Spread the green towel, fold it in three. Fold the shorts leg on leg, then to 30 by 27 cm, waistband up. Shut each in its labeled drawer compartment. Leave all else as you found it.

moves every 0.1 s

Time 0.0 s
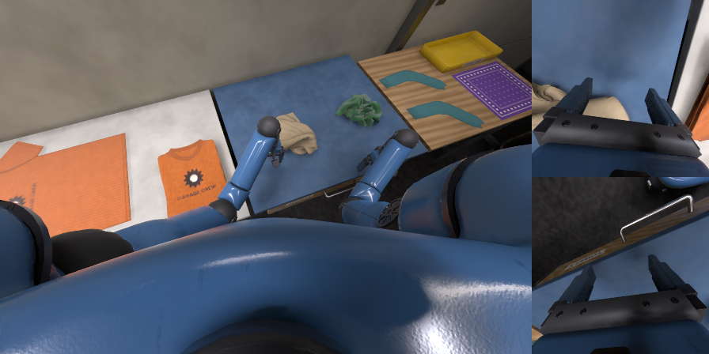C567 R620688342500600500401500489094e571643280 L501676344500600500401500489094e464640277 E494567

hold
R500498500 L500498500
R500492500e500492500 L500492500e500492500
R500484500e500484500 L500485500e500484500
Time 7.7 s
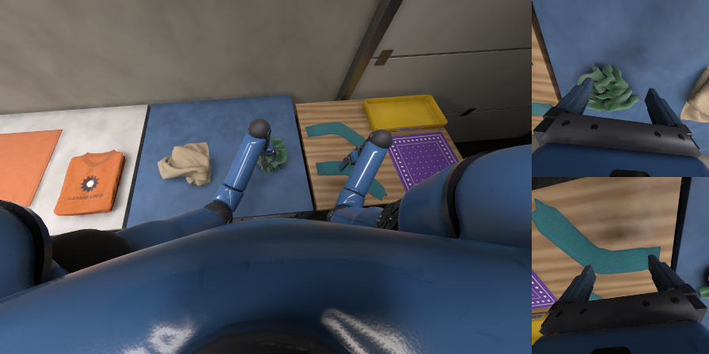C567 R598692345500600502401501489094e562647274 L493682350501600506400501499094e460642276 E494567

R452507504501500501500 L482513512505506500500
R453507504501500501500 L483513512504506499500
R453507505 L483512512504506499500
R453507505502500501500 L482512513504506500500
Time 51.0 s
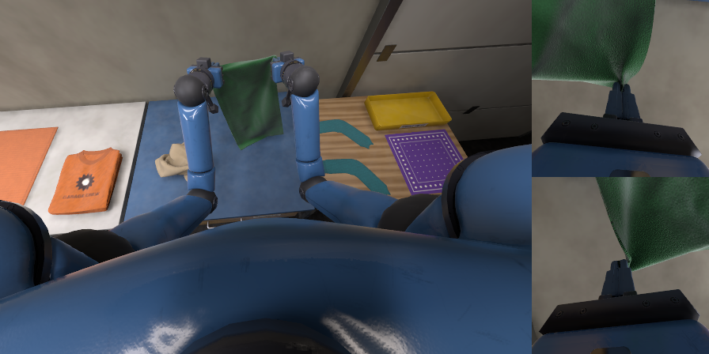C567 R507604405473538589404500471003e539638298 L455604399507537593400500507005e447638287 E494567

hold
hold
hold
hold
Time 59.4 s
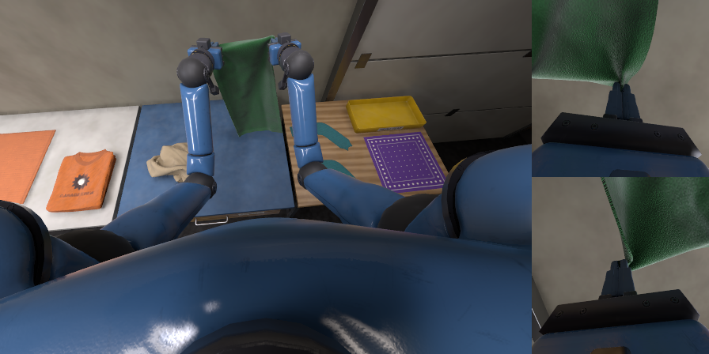C567 R505598422473528592404500472003e537631307 L454598416507528596400500507005e447631297 E494567

hold
R500500504 L499500504
R499501509501501500500 L499502509
R499503515 L498503514501499500500
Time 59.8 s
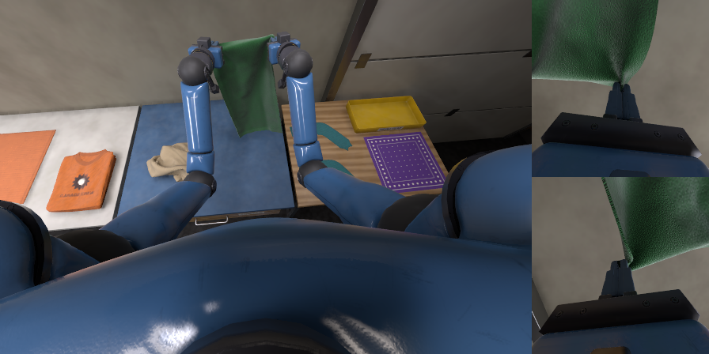C567 R505598425474527592404500473003e537631308 L453599419507528596400500507005e447630298 E494567

R498504519501501500500 L497504518
R498504521501501501500 L497504520501499500500
R498504521502501501500 L498504521502499500500
R498504520 L498504520502498500500
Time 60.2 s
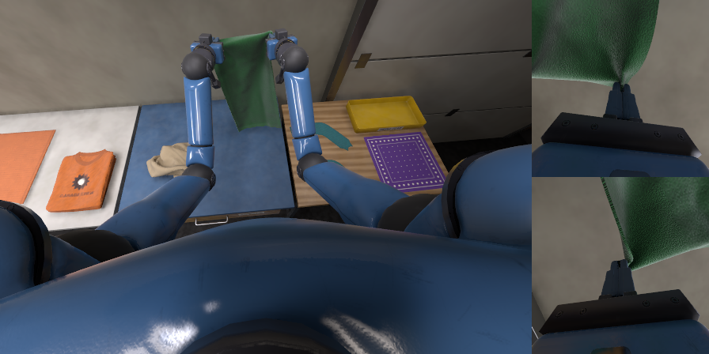C567 R503601434474526593404500473003e536627312 L452601428505525597400500506005e447627302 E494567

R498503519501501500500 L498504519
R499503519501501500500 L498503519501499500500
R498504520502501500500 L498504520501499499500
R498504520 L498504520501499499500
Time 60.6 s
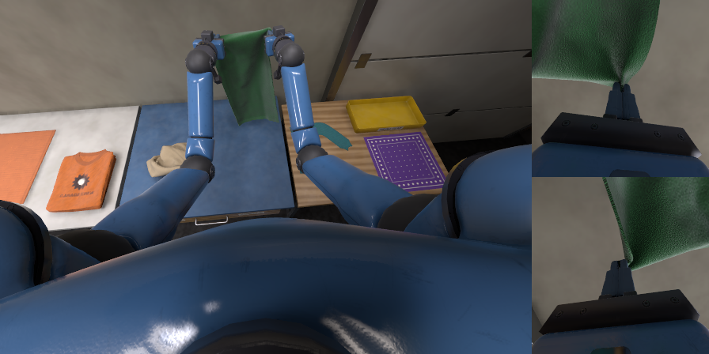C567 R502603443475524594403501474003e535623317 L451603437504524597400500504005e446623307 E494567

R498503519501501501500 L498503519501499500500
R499503516501501501500 L499503515501499500500
R499502511501501500500 L499502510
R500500504 L500500504
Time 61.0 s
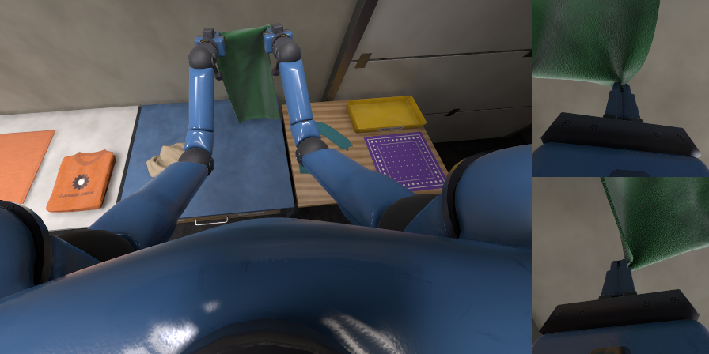C567 R501604449476523594403500475003e534619321 L451604443503523597400500503005e446618311 E494567

L500499500
L500499499
hold
hold
